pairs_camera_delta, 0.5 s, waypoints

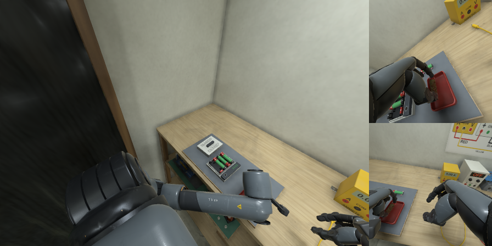R 385 290 382, -29 45 84, 88 -22 42, 16, tips 17 24 123, 25 69 125, 6 44 75, -13 40 67. L 297 286 571, 0 77 63, -70 45 -55, 26, tips 13 -17 124, 26 -75 125, 6 -45 63, -14 -43 56. Base. Camera 655, 0 -78 -62

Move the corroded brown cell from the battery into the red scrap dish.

R: position x=+0 y=+0 z=+0 rotation rx=+0.1 ry=+0.1 rz=+0.2 thumb thumb_x=-2 thumb_y=+0 thumb_z=+0 index index_x=+0 index_y=+1 index_z=+0 middle middle_x=+0 middle_y=+0 middle_z=+0 ring ring_x=+0 ring_y=+0 ring_z=+0 | L: position x=+2 y=+16 z=+9 rotation rx=+0.0 ry=+0.1 rz=+0.1 grip=-15 thumb thumb_x=+5 thumb_y=-15 thumb_z=-2 index index_x=-1 index_y=+15 index_z=-3 middle middle_x=+0 middle_y=+0 middle_z=+0 ring ring_x=+0 ring_y=+1 ring_z=+0 | base forward=+0 left=+0 turn_left=+0.0
